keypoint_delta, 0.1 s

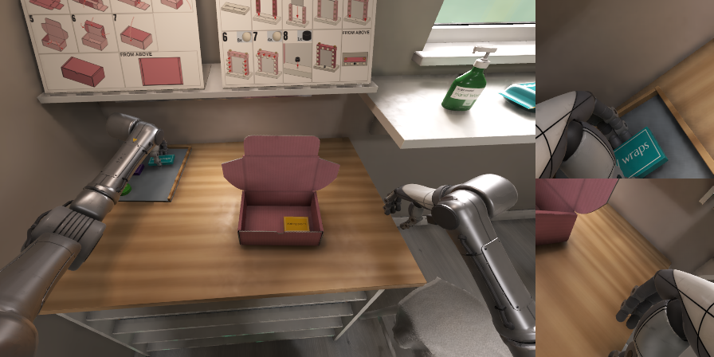R 370 551 394, 0 100 0, -31 0 95, 36, tips 14 25 134, 25 77 135, 7 77 135, -11 77 132. L -408 579 693, 0 100 0, 9 0 -100, 43, tips 14 -20 134, 25 -79 135, 6 -80 135, -11 -79 132. Base. Head 2 45. Camera 1372, 0 71 71, 100 0 0

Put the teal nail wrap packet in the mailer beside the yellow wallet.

R500500500502500495499500504t500500500i500501500m500500500r500500500 L500488500499499513501500484t501489498i499507499m500504499r500502500 B500500500
